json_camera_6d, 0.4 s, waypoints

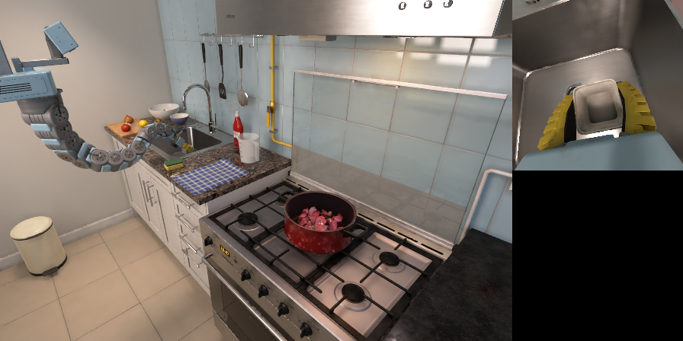R -446 -141 1948, 50 45 74, 68 33 -66, 60. Base. Camera 1621, -3 -89 -45
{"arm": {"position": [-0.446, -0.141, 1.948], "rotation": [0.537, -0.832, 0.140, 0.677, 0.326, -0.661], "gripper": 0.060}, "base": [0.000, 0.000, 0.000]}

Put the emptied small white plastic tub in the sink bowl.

{"arm": {"position": [-0.385, -0.099, 2.023], "rotation": [0.540, -0.828, 0.151, 0.673, 0.317, -0.668], "gripper": 0.057}, "base": [0.000, 0.000, -0.001]}
